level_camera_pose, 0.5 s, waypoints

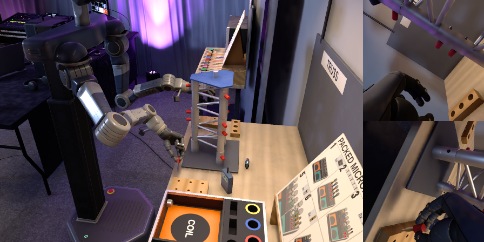R -28 770 1032, 27 58 -77, 75 36 55, 6, tips 15 35 124, 24 59 126, 6 54 124, -10 43 56, -22 42 51. L 135 668 1393, 55 79 25, -83 52 20, 19, tips 15 -29 124, 23 -64 125, 6 -63 125, -10 -40 66, -22 -39 60. Base. Camera 861, -1 49 87, 100 2 0
R493692508527558423575536555006t500500500i500500500m500500500r500500500l500500500 L534667598555579525417552520019t500500500i500500500m500500500r500500500l500500500 B500500500

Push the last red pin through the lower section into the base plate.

R492694516545541420557556561000t503511497i498491497m500498498 L549667611524590536404518520019r500500499
